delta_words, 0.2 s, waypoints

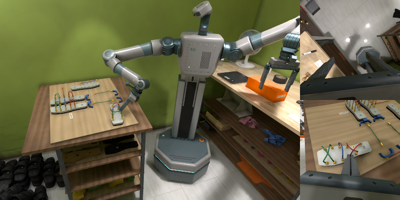R -172 771 1176, -59 81 5, 12 2 99, 2. L 713 463 974, 0 100 0, -99 0 12, 128. Base. Camera 833, 2 51 86, 100 -4 0

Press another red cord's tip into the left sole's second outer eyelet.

R left 2 down 5 away 1 tipright 1 open 16 L near 1 B500500500
